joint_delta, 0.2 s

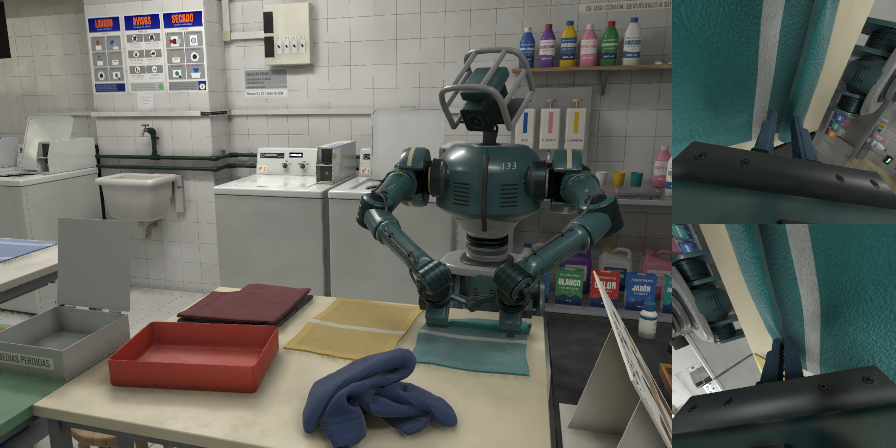R joints 82 9 -106 54 124 -102 -47, 430 -68 848, -67 1 -74, 74 0 -67, 4. L joints 85 12 -110 57 125 -99 -48, 437 92 851, -64 0 -76, -76 -1 64, 21. Torso joints 371. Base. Camera 1801 116 1397, -93 -31 -22, -31 95 -2

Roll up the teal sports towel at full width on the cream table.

R500499500499501499500499 L522517502542480534519503 B500500500
